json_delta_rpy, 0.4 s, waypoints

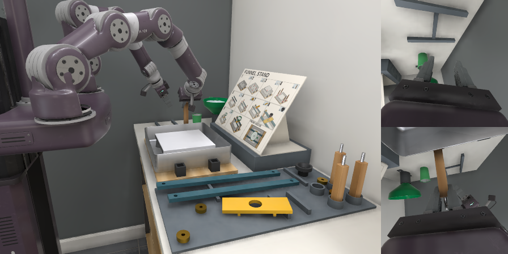R 473 283 171, 0 78 -63, -100 0 0, 19. L 425 490 146, 45 36 -82, -16 93 33, 50. Base. Camera 192 -804 406, 26 92 -30, 96 -27 -1

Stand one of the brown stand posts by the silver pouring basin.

{"right": {"position": {"x": 0.5, "y": -0.7, "z": -17.1}, "grip": 0.00}, "left": {"position": {"x": 0.0, "y": 0.0, "z": -0.1}, "rotation": {"roll": 0.1, "pitch": 0.0, "yaw": 0.0}}, "base": {"forward": 0.0, "left": -0.1, "turn_left": 0.0}}
